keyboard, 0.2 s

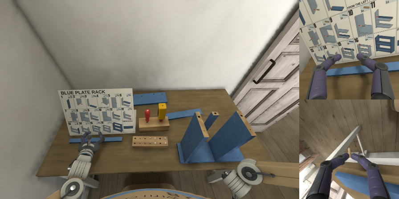R 434 749 109, 47 87 18, -84 37 39, 3, tips 0 -7 146, 0 12 146. L -317 653 318, -17 43 89, 97 25 6, 39, tips 0 28 146, 0 -28 146. Base. Camera 744, 0 75 66, 100 0 0

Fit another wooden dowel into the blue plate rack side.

R> d50 r13 w8 i2 e8 j3 x3 thumb 0 -2 1 index 0 4 2
